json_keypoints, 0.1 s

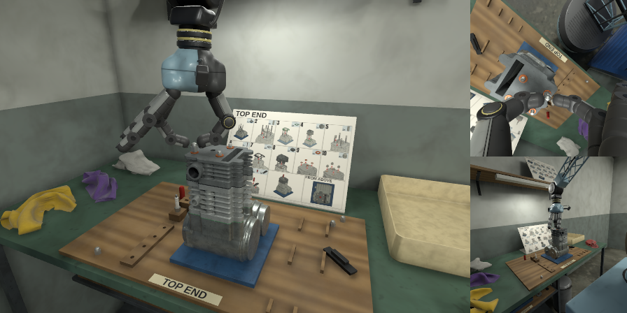R 597 -98 283, -5 6 -100, -66 75 7, 13, tips 0 -19 158, 30 122 159, 0 17 160, -30 125 157. Base. Camera 204 -407 442, 82 45 -35, 48 -88 -1
{"arm": {"points": [602.8, -104.6, 402.6, 607.9, -110.1, 281.7, 586.2, -85.3, 284.2], "thumb": [0.0, -19.3, 158.2], "index": [30.3, 122.1, 159.4], "middle": [0.0, 17.1, 159.9], "ring": [-30.3, 124.9, 156.8]}, "base": [0.0, 0.0, 0.000]}

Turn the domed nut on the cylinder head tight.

{"arm": {"points": [603.5, -106.5, 403.4, 606.1, -107.5, 282.9, 590.6, -89.9, 284.7], "thumb": [0.0, -14.5, 158.2], "index": [30.3, 124.8, 156.8], "middle": [0.0, 12.2, 159.9], "ring": [-30.3, 124.6, 156.9]}}
